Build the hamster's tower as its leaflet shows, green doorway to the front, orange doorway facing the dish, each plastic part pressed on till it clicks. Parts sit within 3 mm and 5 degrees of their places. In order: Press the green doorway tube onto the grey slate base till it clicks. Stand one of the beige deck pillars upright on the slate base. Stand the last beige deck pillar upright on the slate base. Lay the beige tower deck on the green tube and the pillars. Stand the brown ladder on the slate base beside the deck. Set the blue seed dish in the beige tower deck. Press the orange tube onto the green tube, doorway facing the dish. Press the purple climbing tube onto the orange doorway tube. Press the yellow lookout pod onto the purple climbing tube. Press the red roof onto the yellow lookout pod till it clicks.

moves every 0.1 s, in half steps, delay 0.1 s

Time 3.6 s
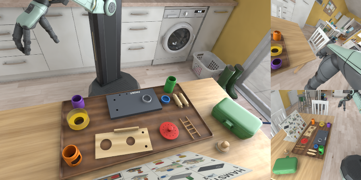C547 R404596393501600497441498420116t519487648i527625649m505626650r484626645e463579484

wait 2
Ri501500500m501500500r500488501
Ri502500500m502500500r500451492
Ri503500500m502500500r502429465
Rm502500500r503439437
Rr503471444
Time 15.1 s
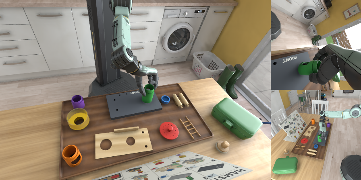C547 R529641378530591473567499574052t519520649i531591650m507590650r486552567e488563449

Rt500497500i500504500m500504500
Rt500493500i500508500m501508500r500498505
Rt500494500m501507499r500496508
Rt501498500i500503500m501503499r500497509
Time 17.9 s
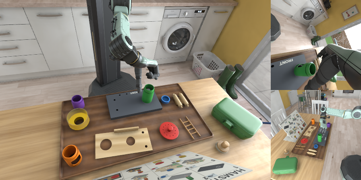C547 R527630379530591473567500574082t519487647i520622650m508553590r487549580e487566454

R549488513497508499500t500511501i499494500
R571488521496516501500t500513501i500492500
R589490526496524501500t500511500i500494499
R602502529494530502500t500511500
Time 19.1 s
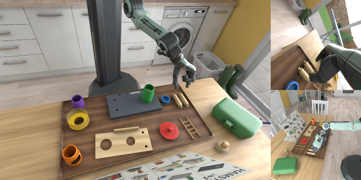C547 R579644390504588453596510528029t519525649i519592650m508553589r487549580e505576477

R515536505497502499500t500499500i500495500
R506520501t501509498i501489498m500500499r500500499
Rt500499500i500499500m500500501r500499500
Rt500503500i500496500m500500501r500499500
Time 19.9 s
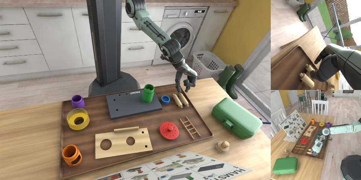C547 R582651391503588452596511525012t520534648i521578649m508552589r487548580e506576477

R501520497t499492502i499508502m500500501
R502534496502502499500
R501536497
R500528500
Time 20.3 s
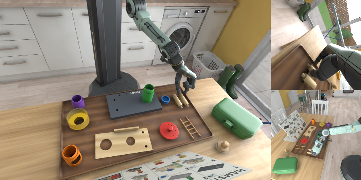C547 R582656390503588452596510524013t520534649i521578650m508552589r487549580e508575474

R500514500i499501500
hold
hold
Rt500502500i500499500
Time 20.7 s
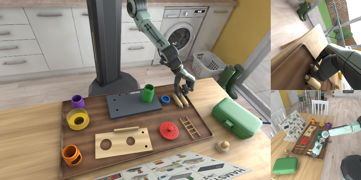C547 R582659390503588452596510524014t520533649i520579650m508553589r487549580e508574474

Rt500506500i501495500
Rt500509500i501492500
Rt500505500i501490500
Rt500500499i500499500
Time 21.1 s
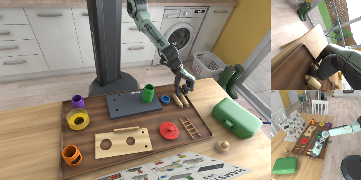C547 R582659390503588452596510524008t520537649i521576650m508552589r487549580e508574474

Rt500504498i500496498m500500499r500500499
Rt501510497i501493497m500500496r500500496
R500500500t501511497i501492497
Rt501507499i501495499m500500496r500500496
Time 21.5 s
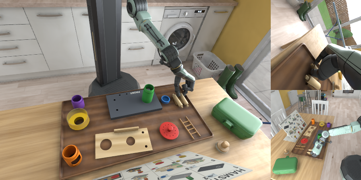C547 R582659390503588452596510524006t519538648i521574650m508553587r487549577e508574474

Rt501504499i501497499m500500496r500500497
Rm500500496r500500497
Ri500496499m500500496r500501497
Rm500500497
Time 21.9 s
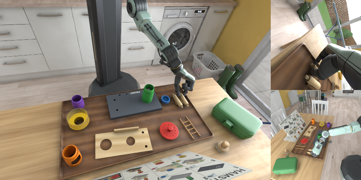C547 R582659390503588452596510524007t520538648i521575650m508553582r487549573e508574474

hold
hold
hold
hold
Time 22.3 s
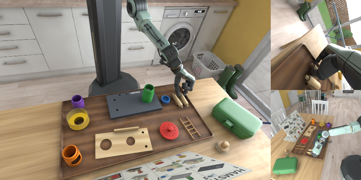C547 R582659390503588452596510524007t520538648i521575650m508553580r487550572e508574474

hold
hold
R496478498
R490452495502504499500
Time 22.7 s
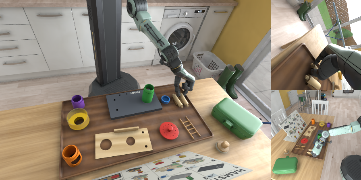C547 R582658390503588452596510524007t520538648i521575650m508553580r487550572e508575474

R474436486510516493500t500504499i501496499r500500499
R456430474518530488500t500503499i501497499m500501499r500501498
R448430467524540482500t499496501i500502501m500500510r500499508
R464456478516528487500t499499501i499500501r500498509
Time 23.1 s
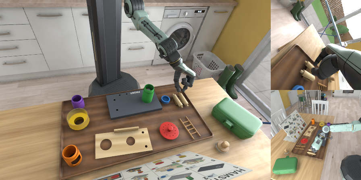C547 R575644387502592460600501509000t520543647i522570649m508553580r486550571e502577477

R488486493
R502500499503502501500t500503501i500497501
Rt500499500i500499500
R500500500t501504499i501495498m500500499r500500499
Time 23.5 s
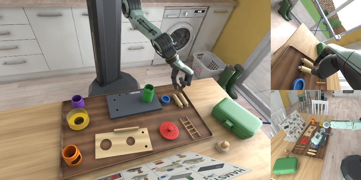C547 R572640385503594465600497500000t520542648i521570651m508553590r487548580e501577476

R500500500t500500501i500501500m499500500r500501500
R513504508497494502500t500497500i499505500
R531512522491484504500t500492501i499510501r500500501
R540524529486476507500t500491500i499509500
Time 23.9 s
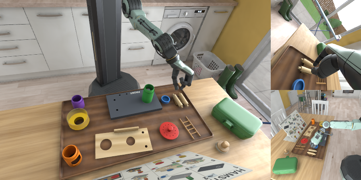C547 R574641386503593463600498504002t520541649i521571650m507553590r487549580e502577477

R538534525483472507500
R525538517486478504500
R513538508491486504500
R507526503496492501500
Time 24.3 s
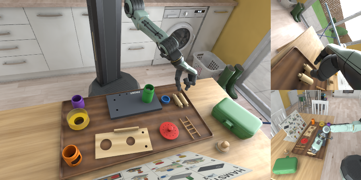C547 R581649391506589454598505521013t520534649i521578650m507553590r487548580e505576477

hold
hold
R498500501500500500500
hold
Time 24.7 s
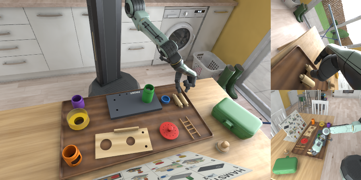C547 R582651391507588453597505523013t520534649i521578650m507553590r487548580e505576477

R500504500
R501514502
R501524502
R500528500
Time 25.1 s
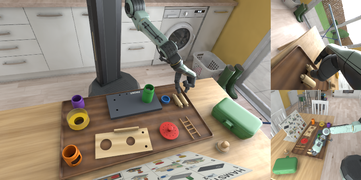C547 R582652391507588453597505524013t520534649i521578650m507553590r487548580e505576476

R500526500
R500522500
R500514500
R500506500
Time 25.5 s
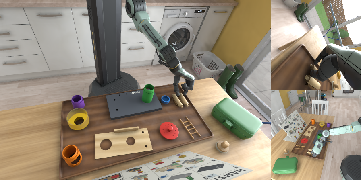C547 R582659391507588453597505523013t520534649i521578650m507553590r487548580e507575474

hold
hold
Rt500503500i500498500
Rt500506500i500495500
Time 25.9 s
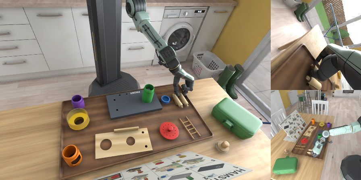C547 R582659391507588453597505523013t520534649i521578650m507553590r487548580e507575474

Ri501492500
Rt500505500i500495500
Rt500503499i500498499r500500499
Rt501508498i501495498m501500497r500500497
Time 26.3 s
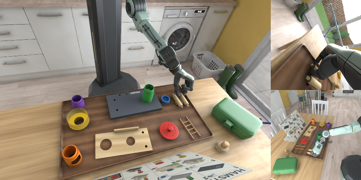C547 R582659391507588453597505523008t519537649i521574651m507553590r487548580e507575474

Rt501512496i502490496m501500496r500500496
hold
Rt501512497i502489497m500500496r500500496
Ri501489497m500500496
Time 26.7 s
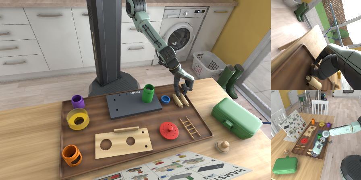C547 R582659391507588453597505523006t520538648i521574650m508553586r487548576e507575474

Rm500500496r500500497
Rm500500496r500501497
hold
R498494501m500500496r500501497
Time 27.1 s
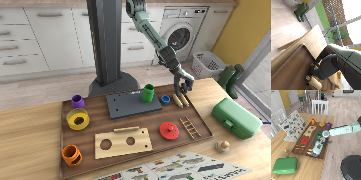C547 R582659391507588453597505523006t520539649i521574650m508553582r487549573e507575474

R494474499
R487452492503506498500m500500497r500501497
R469436482512520492500m500501497
R452430474519532485500
